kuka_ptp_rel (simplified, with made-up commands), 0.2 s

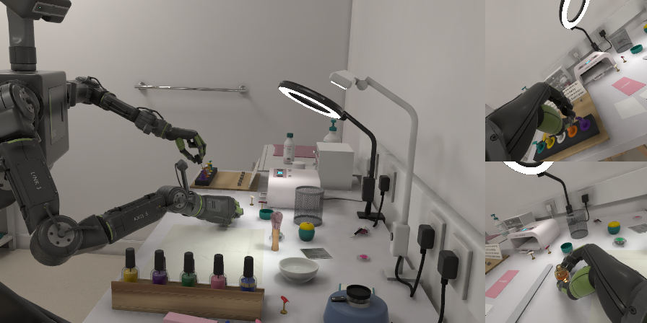R joints 23 28 -37 99 27 -33 70, 555 -47 19, 25 78 -58, 97 -21 14, 23, tips 15 28 124, 24 68 125, 7 66 125, -10 43 56, -22 42 51. L joints 84 87 -105 123 9 -27 80, 488 333 101, 47 -9 -88, -87 15 -47, 8, tips 15 -35 124, 24 -59 125, 6 -58 125, -10 -43 56, -22 -41 51. Torso joints 315. Base. Camera 419 -1368 455, 13 97 -21, 99 -13 3

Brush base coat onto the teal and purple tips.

R: GRIP(8.7)
L: PTP_REL {A1 -0.21, A2 0.14, A3 0.06, A4 0.86, A5 -0.52, A6 -0.70, A7 0.45}
L: GRIP(0.0)
